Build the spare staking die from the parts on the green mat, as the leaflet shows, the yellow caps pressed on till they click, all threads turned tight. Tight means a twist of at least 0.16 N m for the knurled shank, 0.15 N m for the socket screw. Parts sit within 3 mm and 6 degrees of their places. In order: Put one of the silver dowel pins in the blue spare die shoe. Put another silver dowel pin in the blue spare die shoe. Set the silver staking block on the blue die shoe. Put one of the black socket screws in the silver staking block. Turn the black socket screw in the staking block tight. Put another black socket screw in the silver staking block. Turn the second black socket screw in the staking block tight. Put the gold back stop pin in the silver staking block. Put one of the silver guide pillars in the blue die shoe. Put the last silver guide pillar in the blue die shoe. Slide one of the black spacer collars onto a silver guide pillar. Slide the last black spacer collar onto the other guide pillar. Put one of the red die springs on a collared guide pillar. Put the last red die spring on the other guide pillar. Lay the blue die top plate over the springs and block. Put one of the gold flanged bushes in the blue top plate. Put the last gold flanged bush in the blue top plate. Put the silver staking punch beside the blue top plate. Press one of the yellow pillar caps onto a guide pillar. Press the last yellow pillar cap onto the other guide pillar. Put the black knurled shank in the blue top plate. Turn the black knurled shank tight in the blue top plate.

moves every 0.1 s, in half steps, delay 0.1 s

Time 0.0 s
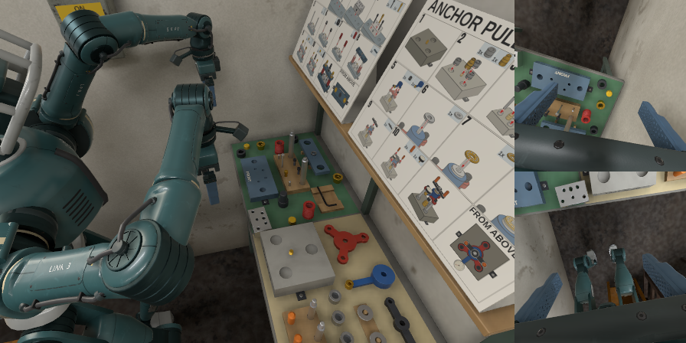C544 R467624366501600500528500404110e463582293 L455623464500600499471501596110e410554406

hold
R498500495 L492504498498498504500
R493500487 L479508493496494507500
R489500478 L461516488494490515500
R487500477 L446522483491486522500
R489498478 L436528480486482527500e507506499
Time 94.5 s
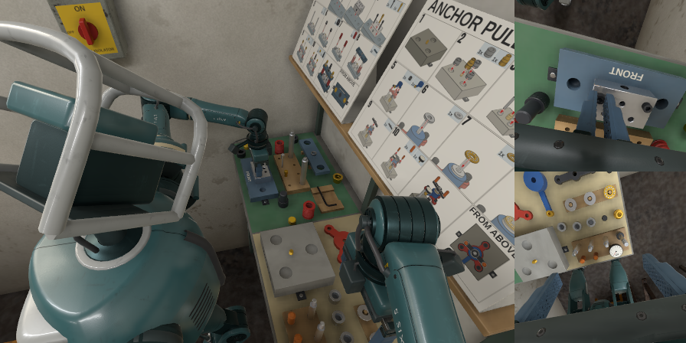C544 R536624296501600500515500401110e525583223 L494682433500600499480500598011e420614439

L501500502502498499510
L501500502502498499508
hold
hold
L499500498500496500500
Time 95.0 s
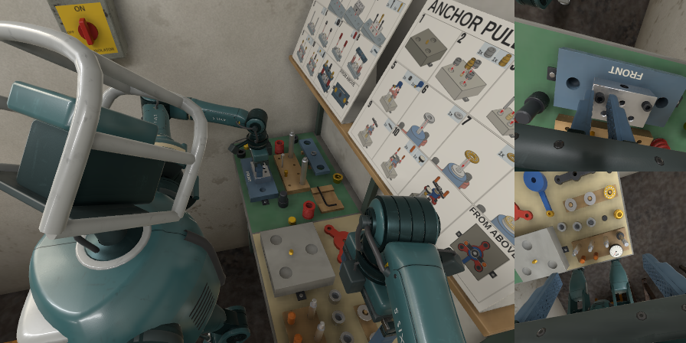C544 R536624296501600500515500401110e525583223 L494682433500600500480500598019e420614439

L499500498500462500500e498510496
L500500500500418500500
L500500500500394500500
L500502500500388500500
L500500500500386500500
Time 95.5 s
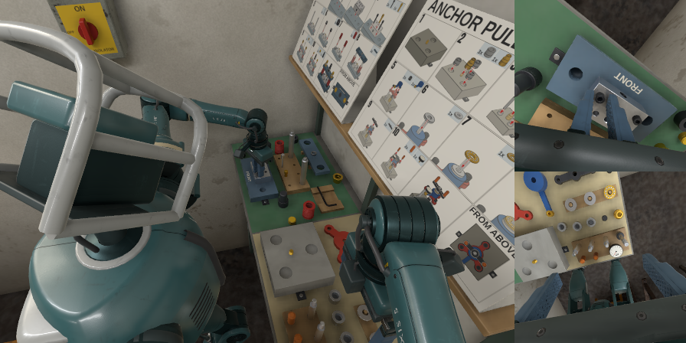C544 R536624296501600500515500401110e525583223 L494682433500600500436500577019e420615438

L500500500500386500500
L500500500500384500500e499504498
L500500500500384500500
L500500500500386500500
L500500500500386500500
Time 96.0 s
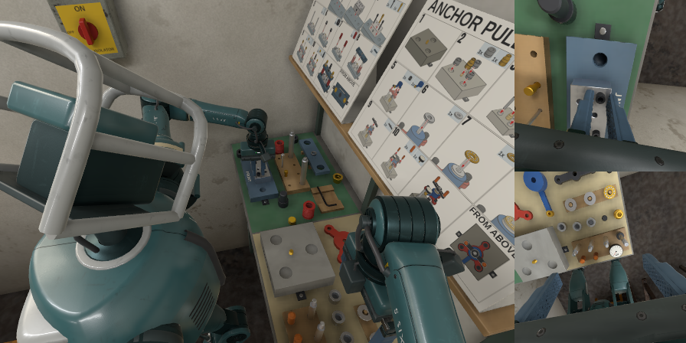C544 R536624296501600500515500401110e525583223 L494682433500600500402500482019e420615438

L500500500500386500500e499504498
L500500500500386500500
L500500500500386500500
L500500500501386502500
L500500500501388502500e502504499
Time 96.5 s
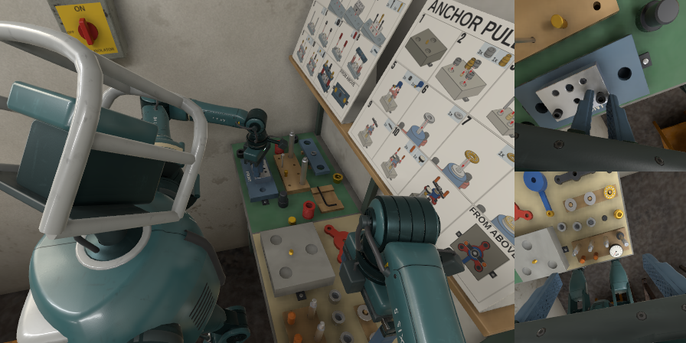C544 R536624296501600500515500401110e525583223 L494682433501600500456500410019e420615438

L500500500500386500500
L500500500500386500500
L500500500500386500500
L500500500500386500500
L500500500500386500500e501506497
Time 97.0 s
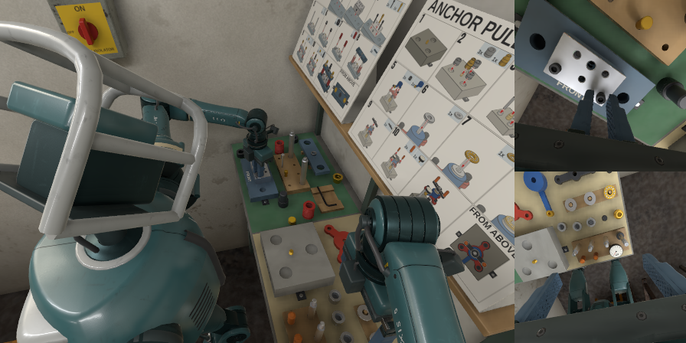C544 R536624296501600500515500401110e525583223 L494682433500600500564500423019e420615438

L500500500501386502500
L500500500501384502500
L500500500501384502500
L500500500500388500500
L500500500500406500500e499506498
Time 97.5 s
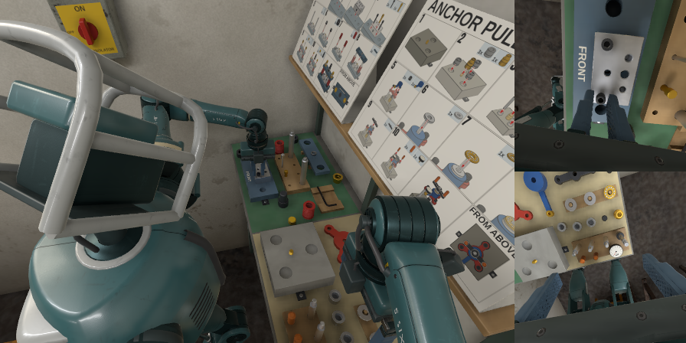C544 R536624296501600500515500401110e525582223 L494682433500600500598500517019e420615438

L500500500500428500481
L502498499500458500500
L500500500
L500500500500498500500
L500500500500504500500
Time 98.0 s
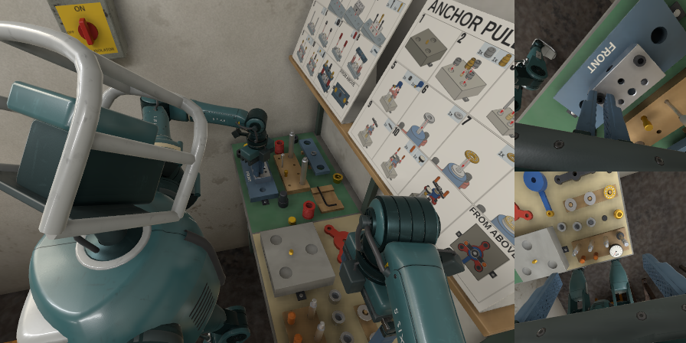C544 R536624296501600500515500401110e525583223 L494682433500600499575500566011e420616438

L500500500500538500500
L500500500500582500500
L500500500500608500500
L500500500500612500500e502502499
L500500500500612500500
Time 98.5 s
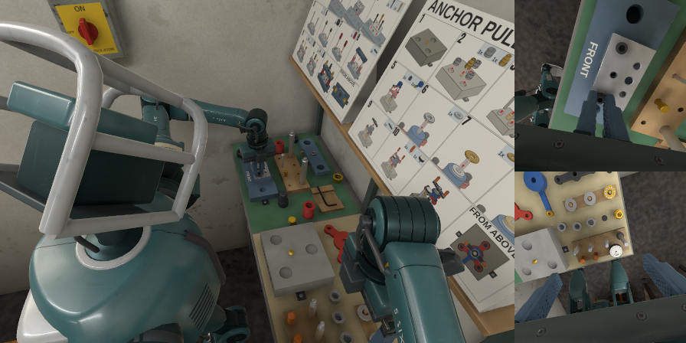C544 R536624296501600500515500401110e525583223 L494682433500600500597500522011e420615438

L500500500499614498500
L500500500499614498500
L500500500500614500500e495504498
L500500500500614500500
L500500500500614500500
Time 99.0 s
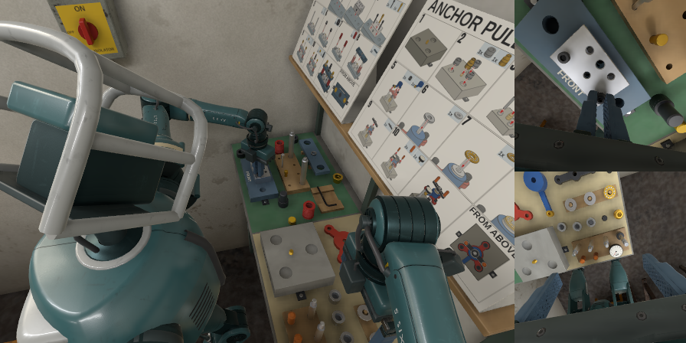C544 R536624296501600500515500401110e525583223 L494682433500600500569500427011e420616438

L500500500500614500500
L498500501500616500500
L498500501500614500500
L498500501500614500500e499502498
L498500501498614501500
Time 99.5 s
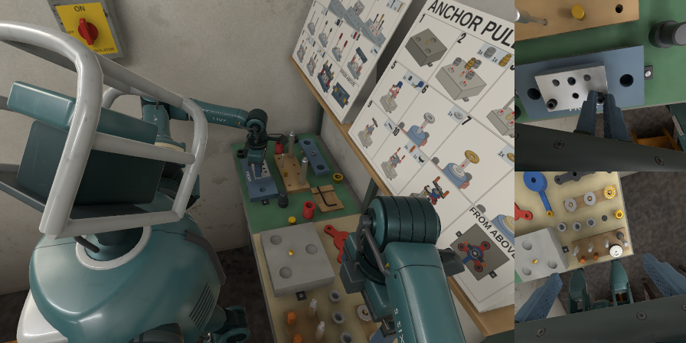C544 R536624296501600500515500401110e525583223 L494682433500600500471500404011e420615438

L498500501498614501500
L498500501500614500500e499502498
L498500501500614500500
L501500502500614500500
L501500502500614500500
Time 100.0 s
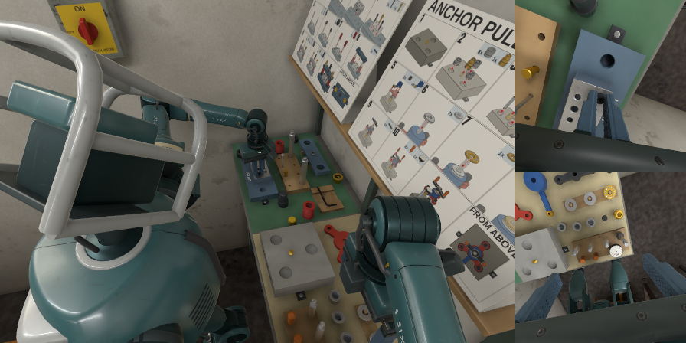C544 R536624296501600500515500401110e525582223 L494682433500600500403500477011e420615438

L501500502500614500500e502502499
L501500502500614500500
L501500502500614500500
L501500502500612500500
L501500502500596500500
